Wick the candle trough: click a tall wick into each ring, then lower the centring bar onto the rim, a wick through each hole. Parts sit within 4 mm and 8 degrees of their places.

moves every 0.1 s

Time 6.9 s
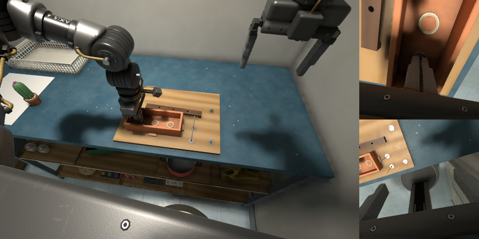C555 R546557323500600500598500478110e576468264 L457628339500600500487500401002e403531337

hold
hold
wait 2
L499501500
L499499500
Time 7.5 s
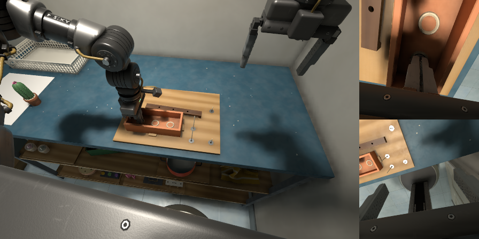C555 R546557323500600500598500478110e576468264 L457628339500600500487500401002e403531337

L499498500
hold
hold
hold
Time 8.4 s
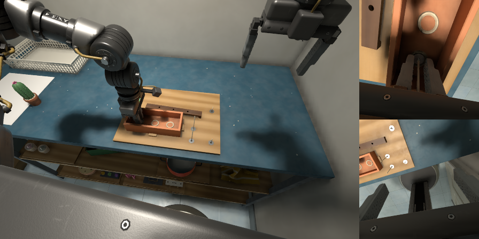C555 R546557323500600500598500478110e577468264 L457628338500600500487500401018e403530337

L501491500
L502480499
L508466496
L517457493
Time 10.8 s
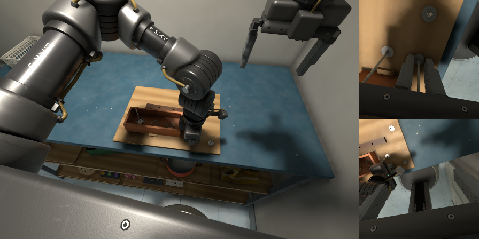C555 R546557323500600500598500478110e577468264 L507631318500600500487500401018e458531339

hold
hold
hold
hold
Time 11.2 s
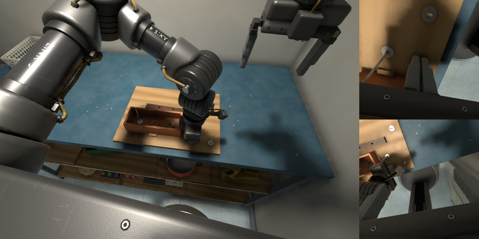C555 R546557323500600500598500478110e577468264 L507631318500600500487500401002e458532339

hold
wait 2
L500492500
L500482500
L498470501
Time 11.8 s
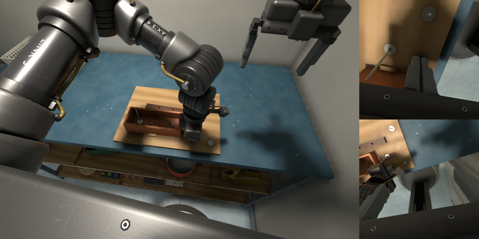C555 R546557323500600500598500478110e576468264 L507627318500600500487500401002e457529339

L495464503
L485469512
L473481521
L464493529e458493504
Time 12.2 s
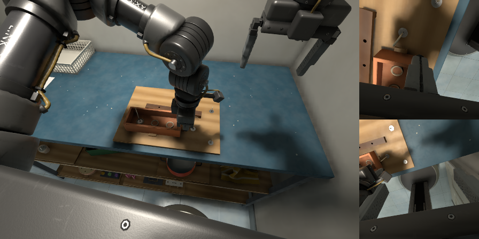C554 R546557323500600500598500478110e576468264 L499616324500600500487500401002e448521339

L461501532e457498504
L465509528
L473516521
L485519512
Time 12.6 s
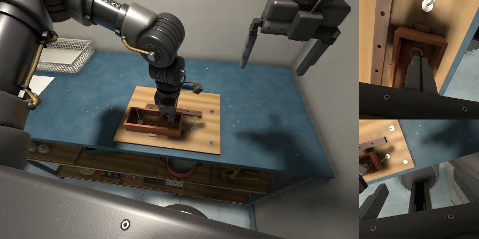C555 R546558323500600500598500478110e577468264 L488619333501600500487500401002e434523340

L494519505
L500511501
hold
hold
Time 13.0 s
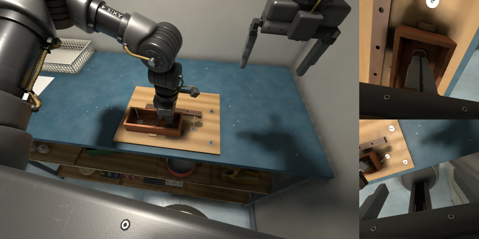C555 R546558323500600500598500478110e576468264 L486624335500600500487500401002e433526341

hold
L500500500
L500501500
L501505500
L501509499
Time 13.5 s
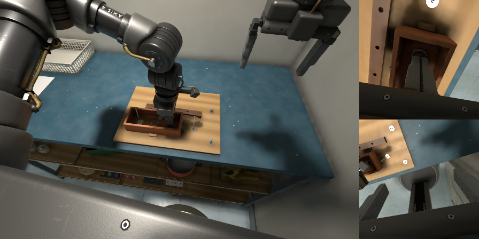C555 R546558323500600500598500478110e577468264 L486625335500600500487500401002e433527341

L501511499
L500511500
L500513500
L500515500
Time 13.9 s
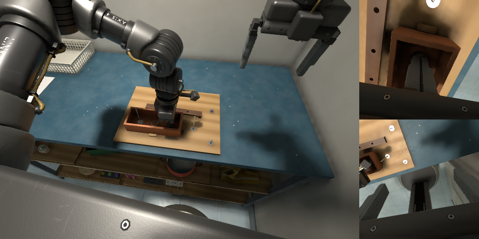C555 R546558323500600500598500478110e577468264 L487628335500600500487500401002e434530342

L500516500
hold
L500510500
L500505500
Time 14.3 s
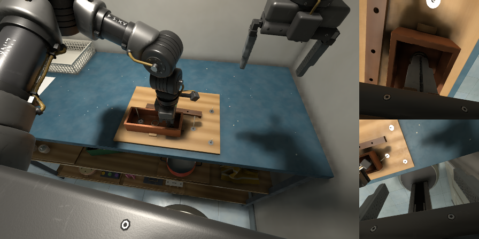C554 R546558323500600500598500478110e577469265 L487629335500600500487500401002e434530343

L500504500
hold
hold
hold
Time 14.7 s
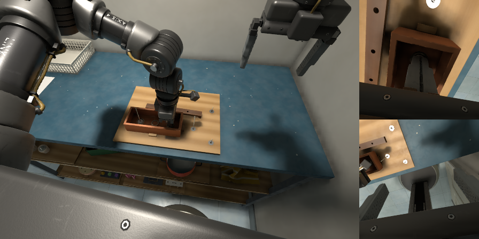C554 R546557323500600500598500478110e577468264 L487628335500600500487500401002e433530342

hold
L500501500
L500499500
L500498500
hold
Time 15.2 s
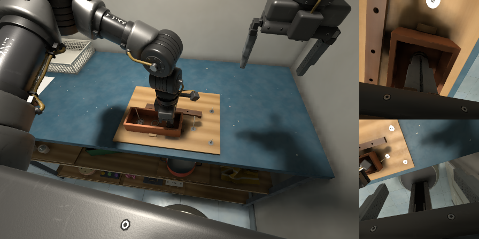C555 R546557323500600500598500478110e576468264 L487628334500600500487500401002e433530342

hold
L500498500501500501516
hold
L500498500500500500500
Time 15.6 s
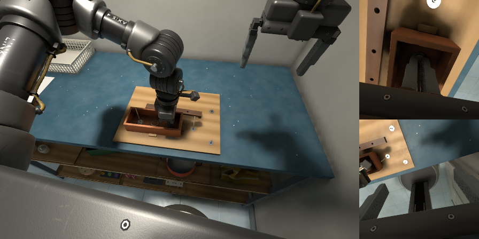C555 R546557323500600500598500478110e577468264 L487628335500600501487500401007e434530342

hold
L500498500
L500490500e501489497
L502478499
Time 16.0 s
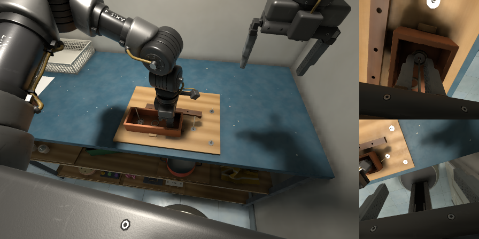C555 R546558323500600500598500478110e577468264 L487627335500600500487500401018e433528342

L508461498
L517452497
L533460495
L546478494e542485491
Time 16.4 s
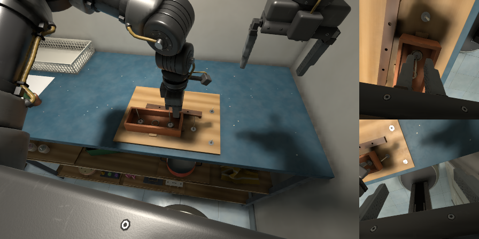C554 R546557323500600500598500478110e577468264 L496610333500600500487500401018e437517338

L548505494e549503495
L541527495
L524545497
L509551499
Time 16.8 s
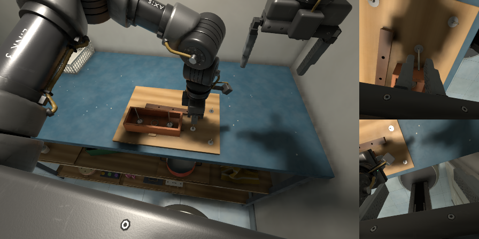C555 R546557323500600500598500478110e576468264 L509621332500600500487500401018e453522338

L499542500
L499528500
L500513500
hold
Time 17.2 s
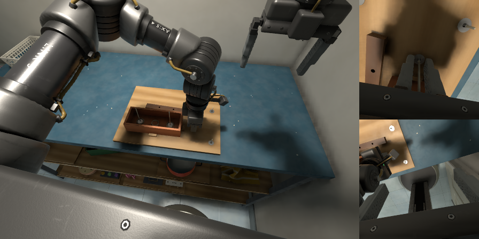C555 R546557323500600500598500478110e577468264 L509631332500600500487500401018e456532340

hold
hold
hold
L500500500500500500482
